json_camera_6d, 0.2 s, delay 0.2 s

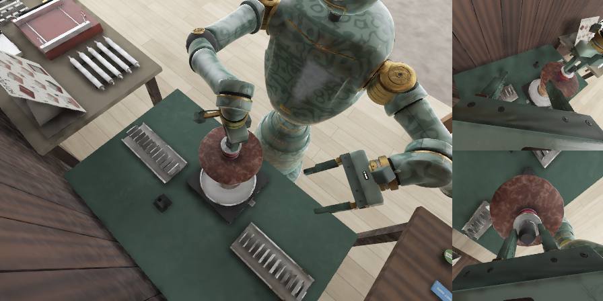R 16 -30 707, -2 42 91, -29 -87 40, 42. L 200 90 540, -83 32 46, -12 -90 41, 80. Base. Camera 1018, 3 -43 -90
{"right": {"position": [0.016, -0.030, 0.707], "rotation": [-0.956, 0.259, -0.137, -0.293, -0.869, 0.399], "gripper": 0.042}, "left": {"position": [0.200, 0.090, 0.540], "rotation": [-0.545, -0.287, -0.788, -0.117, -0.904, 0.411], "gripper": 0.080}, "base": [0.000, 0.000, 0.000]}

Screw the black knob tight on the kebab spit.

{"right": {"position": [0.016, -0.029, 0.707], "rotation": [-0.387, 0.832, -0.397, -0.922, -0.357, 0.152], "gripper": 0.043}, "left": {"position": [0.200, 0.090, 0.540], "rotation": [-0.546, -0.287, -0.787, -0.117, -0.904, 0.411], "gripper": 0.080}, "base": [0.000, 0.000, 0.000]}
